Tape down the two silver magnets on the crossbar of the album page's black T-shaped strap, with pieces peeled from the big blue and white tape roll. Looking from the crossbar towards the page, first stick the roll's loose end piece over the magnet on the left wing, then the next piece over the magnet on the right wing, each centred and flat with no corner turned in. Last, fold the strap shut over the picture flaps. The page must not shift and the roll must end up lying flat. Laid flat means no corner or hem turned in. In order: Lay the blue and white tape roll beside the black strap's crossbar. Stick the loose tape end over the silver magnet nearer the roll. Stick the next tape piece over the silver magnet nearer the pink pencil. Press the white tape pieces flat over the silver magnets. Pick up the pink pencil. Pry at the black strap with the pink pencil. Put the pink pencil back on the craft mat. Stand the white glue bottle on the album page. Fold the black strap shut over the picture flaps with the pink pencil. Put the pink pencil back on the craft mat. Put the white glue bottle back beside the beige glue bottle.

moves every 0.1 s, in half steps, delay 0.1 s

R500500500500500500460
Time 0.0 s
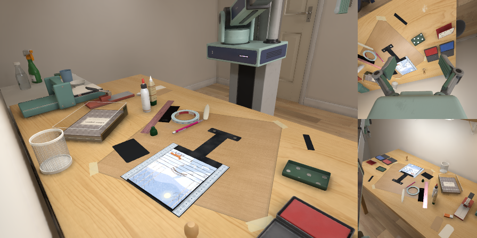C525 R587506367500600500537499407096e586456391

R481508514500506497460
R452518537499514493460
R425530560499524487460
R412536572498528486475
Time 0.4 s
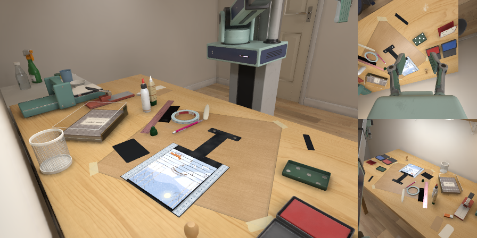C525 R583507370502600499533499406047e583457393

R409540575498530486500
R406540575498530486500
R406542575500530484500
R407544573500532484500
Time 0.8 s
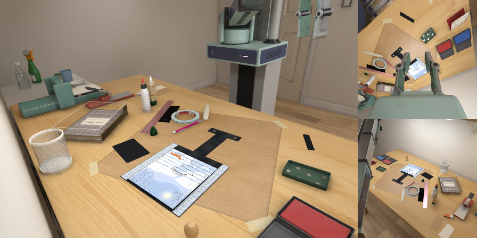C525 R567514382511599497516495401036e566463406

R407548573498532486500
R407552573498532486500
R406556575498532486500
R407560573498532486500
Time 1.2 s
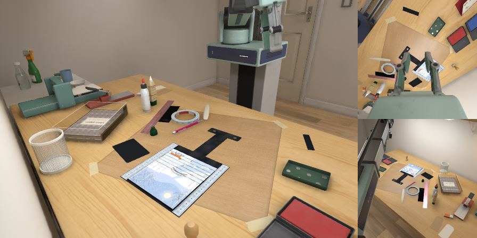C525 R552522394519598493498494400036e548471420

R407562573498534486500
R407566573497534484500
R406570575497534484500
R406574575497534484500
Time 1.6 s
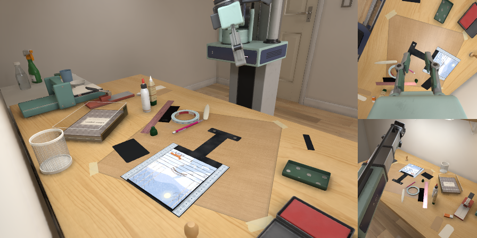C525 R536533407526596488478494403036e531481435

R407578573498536486500
R406582572495536486500
R406586572495536486500
R406588575495536486500
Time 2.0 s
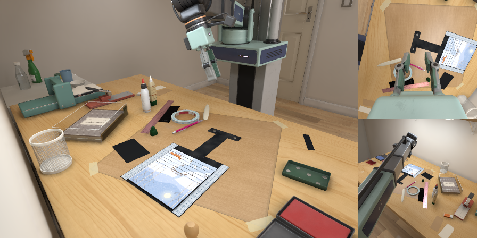C525 R521546419531593480458494409036e516494450

R406592575497536484500
R407594573497536484500
R406596572495536486500
R406596572497538487500
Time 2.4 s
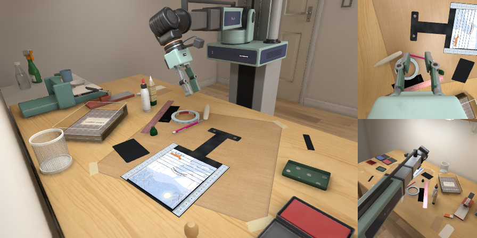C525 R505561431535589471440497420036e501509466

R424576559498530489500
R455546537499518493500
hold
R495504504
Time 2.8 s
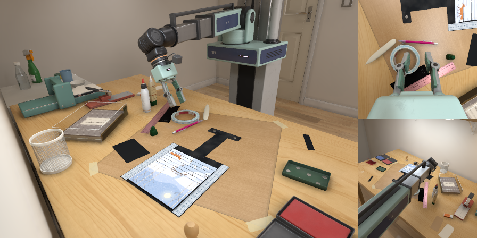C525 R494573440535586464428500430036e490521479

hold
hold
R498522501
R497544505
R495562507
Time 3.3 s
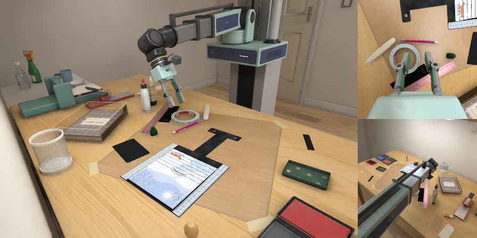C525 R493573440535587464428500431036e489522479

R494566508
R497560505
R497550503
R498532501
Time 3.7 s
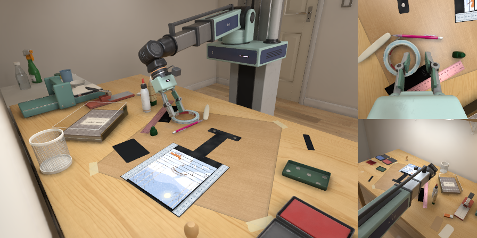C525 R493584441535586464428500431036e488531480

hold
R500506500
hold
hold
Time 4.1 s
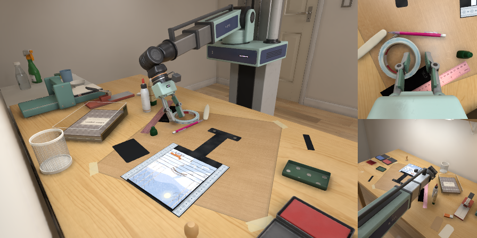C525 R492588441535587464428500431036e488535480

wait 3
R500502500
R500504500
hold
R500504500
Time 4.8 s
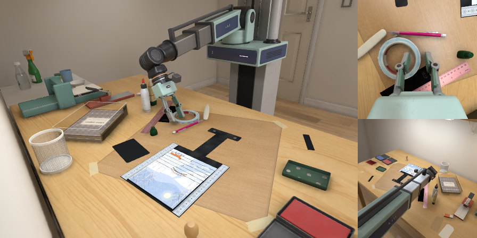C525 R492588441535587464428500431036e488535480

hold
R500504500
R500504500
R500504500
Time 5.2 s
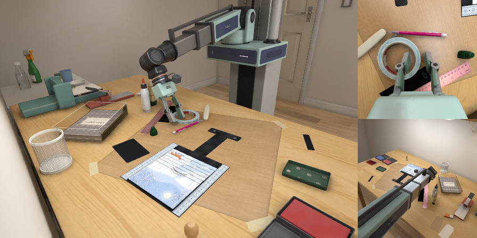C525 R492589441535587464428500431036e488536480

hold
R500504500
hold
R500504500
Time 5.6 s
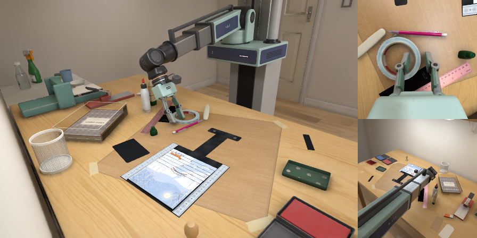C525 R492589441535587464428500431036e488536480

hold
R500504500
hold
R500500500
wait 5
R500500500500500500475
hold
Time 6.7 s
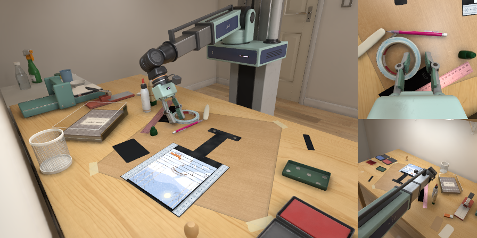C525 R492590441535587464428500431036e488536480

R500498500
R501498502500502500500
hold
R500500500
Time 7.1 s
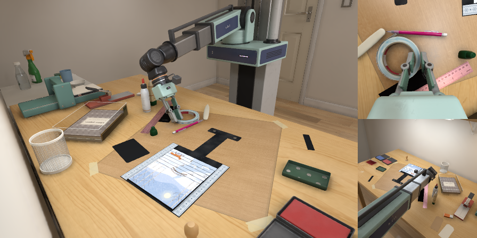C525 R492589441535587464428500431016e488536480

R500500500500500500494
hold
hold
R500488500
R503476497
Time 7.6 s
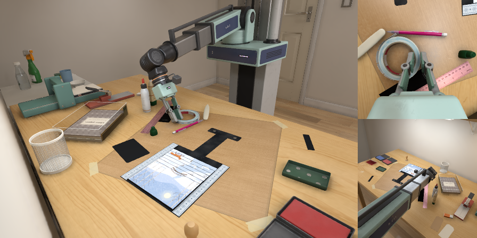C525 R493589441535587464428500431015e489536481

R524462487
R549456473
R580466454500494500500
R602482443500490500500
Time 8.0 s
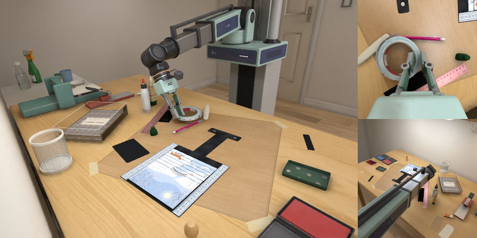C525 R496584439534587464428500431015e491532479

R615496434500486500500
R619500433500486500500
R621500434499484498500
R621502434499484498500
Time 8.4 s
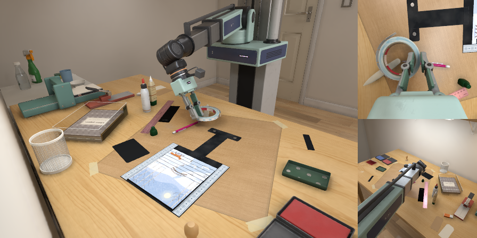C525 R513582429536587467432500426015e506530469

R622502433499484498500
R621502431500484500500
R621502431500484500500
R618504434500486500500
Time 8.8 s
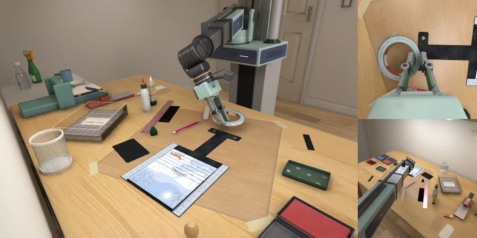C525 R533583418539587470439500421015e521530458

R600518444499490498500
R579532457499494498500
R547534475
R524526487
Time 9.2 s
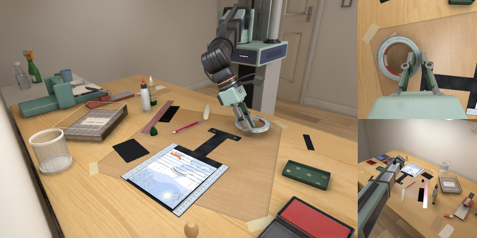C525 R551585409541587472445500417015e535532448

R507518496
R502512499
R500508500
hold
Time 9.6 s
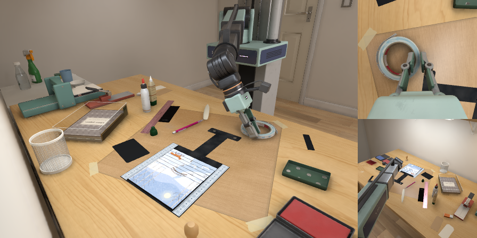C525 R554589407542587472445500416015e537536446

hold
hold
R500500500500500500515
hold
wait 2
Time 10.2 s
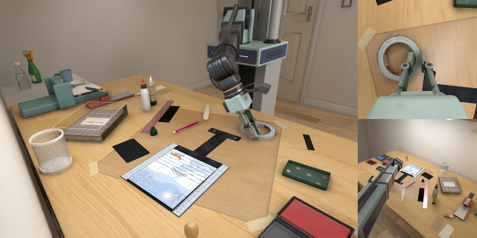C525 R554589407542587472445500416015e537536446

hold
hold
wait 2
R500478500
R504460499504502502500
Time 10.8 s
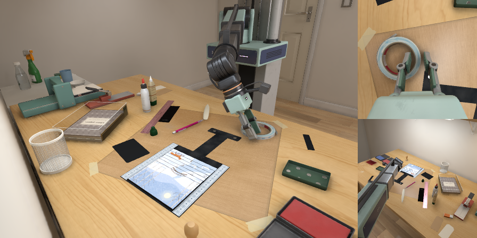C525 R554589407542587472445500416030e537536446

R528458499521512511500
R557474498538524522500
R578492495547538533500
R585504494548546540500
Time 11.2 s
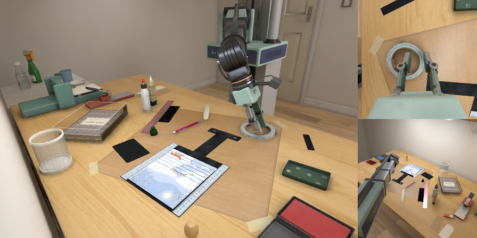C525 R559584407533592481438506421030e543530443

R588514495541550547500
R583522494532550549500
R560516495519536537500
R533510498510522521500
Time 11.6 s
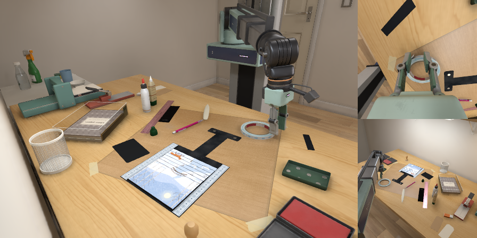C525 R573586406505600497418503443030e568527433

hold
hold
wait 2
R499500498500500500483
R497500497
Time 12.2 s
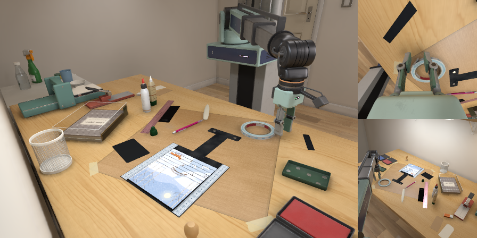C525 R576587406500600500414500448030e576528430

hold
hold
hold
hold
hold
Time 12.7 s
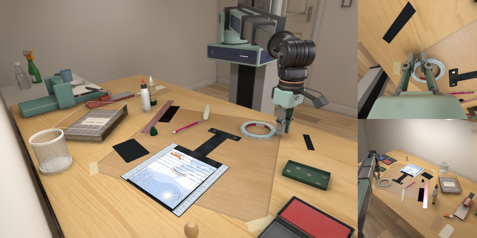C525 R576587405500600500414500448013e576528430

R500504500
R500510500
R500514500
R500516500
R500516500
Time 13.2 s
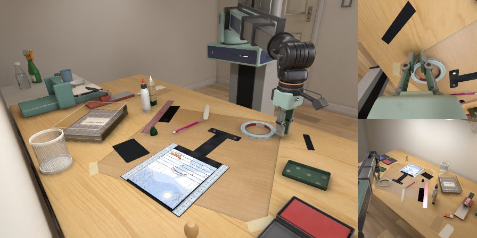C525 R576588405500600500414500448013e576529430

R500514500
R502510506
R502504511
R505500514
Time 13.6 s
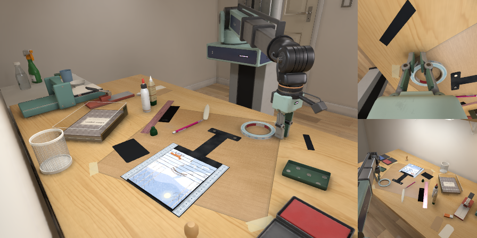C525 R576591406500600500414500448013e576531430

R506500513500498500500
R506500510500486500500
R508500509500474500500
R508500512500464500500
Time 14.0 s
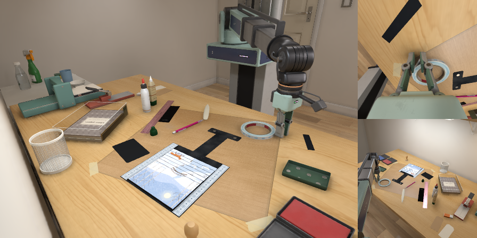C525 R577591408500600500417500445013e577531432

R506500513500460500500
R505500514500458500500
R503500513500458500500
R503500513500458500500
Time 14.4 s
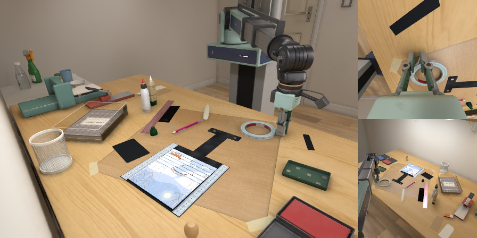C525 R578591410499600500431500428013e578531434

R502500511500458500500
R501500513500458500500
R499500511499460496500
R497498508494470487500
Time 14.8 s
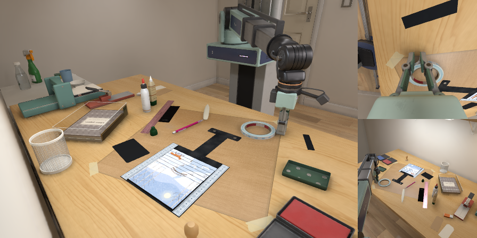C525 R578591412499600500451499413013e578531436

R497498505488484474500
R495496504484494464500
R494496502483498459500
R496496501482500458500
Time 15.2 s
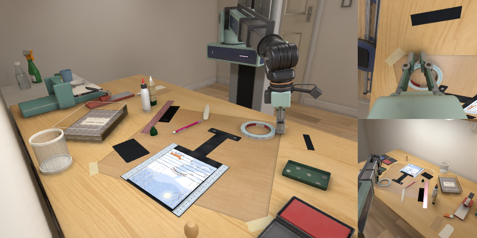C525 R577590413514599494460500408013e572531440

R496496501480500459500
R496496501480502459500
R496496501482500458500
R496496501482500458500
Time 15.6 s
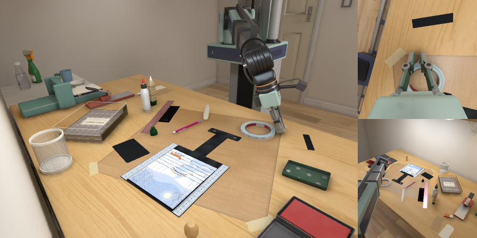C525 R577590413537591483460500408013e560533446

R496496501482500458500
R497498503482500458500
R497500503483500459500
R496500501483500459500
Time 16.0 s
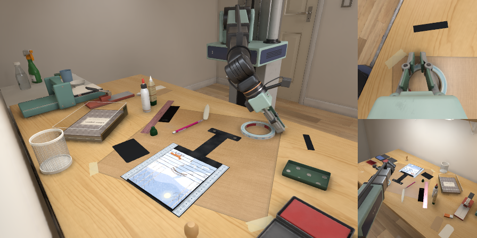C525 R576589413558578475460500408013e550539451

R496500501482500458500
R496498501480500459500
R497500500481500460500
R497500500486502472500
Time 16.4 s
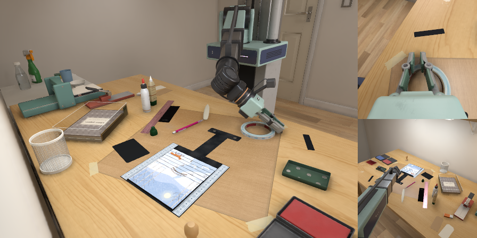C525 R576589414574559468460500408013e541548455

hold
R500500500498500494500
hold
R500500500
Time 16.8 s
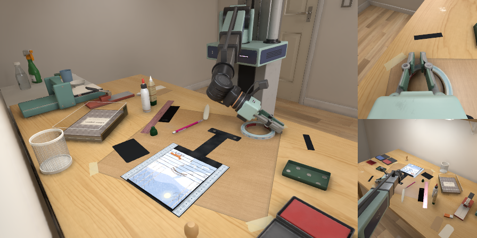C525 R575589414579550465459500409013e538554457

hold
R500500500500500500487
hold
hold
hold
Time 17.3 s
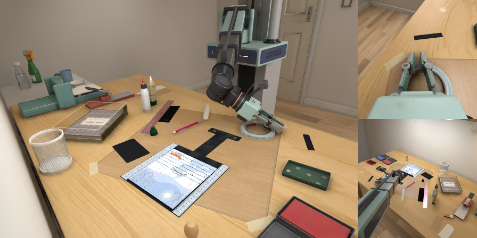C525 R575589414579550465460500409009e537554456

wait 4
R500502500
R500504500503502500500
R500504500511508498500
R499504498524514495500
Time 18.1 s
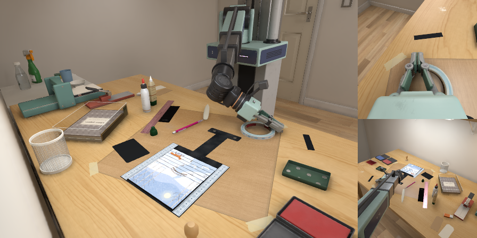C525 R575589414579550465459500409001e537554456

R499502496532518494500
R499502496536522492500
R498502494536522492500
R498504494537524491500
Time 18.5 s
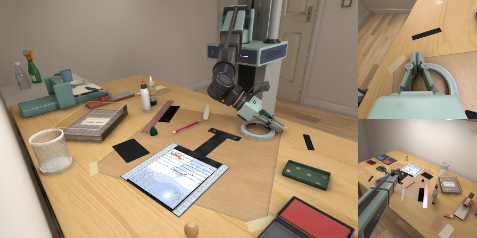C525 R575589413578553465450517415001e538553456

R498504494537524491500
R498504494537524491500
R498504494537526491500
R498506494539526493500
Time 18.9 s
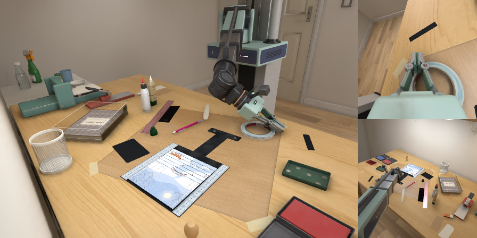C525 R575589412576556466441536428001e539551454

R498506494537526494500
R498506494536526492500
R498506494536526492500
R498506494534526494500
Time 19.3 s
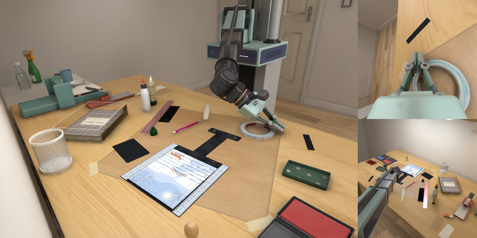C525 R575589411574559467434552446001e540549453

R497506497526518496500
R499506498
hold
hold
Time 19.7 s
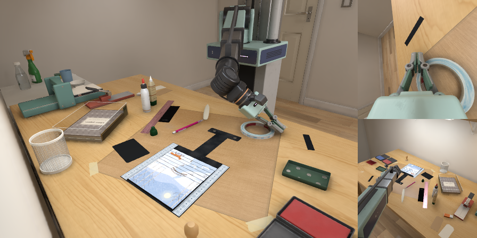C525 R575589411572562468431560460001e540548452

hold
R504486499
R502470496497500500500
R465460496486494499500
R416464499473488500500
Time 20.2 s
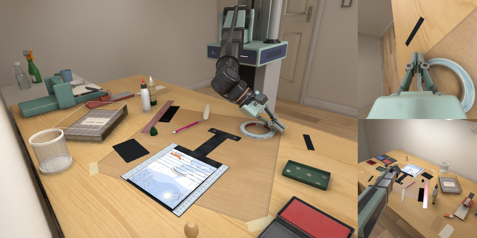C525 R575587410572562468431560460001e541546452

R377478499463484500500
R363490498459482502500
R358502499456482504500
R365510498456484504500
